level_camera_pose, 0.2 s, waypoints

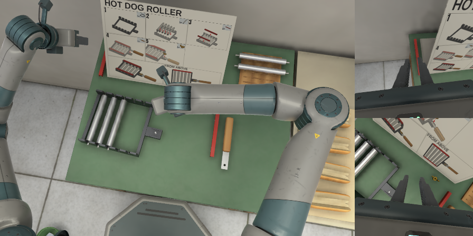R -23 963 350, -9 95 30, 95 -2 32, 33. L -323 897 543, 22 87 45, 97 -17 -15, 23. Base. Camera 1911, -1 96 30, 100 1 0
R494741338491595530595498532033 L419724386522587545597483485023 B500500500

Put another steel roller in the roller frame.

R512740341486595528585497553033
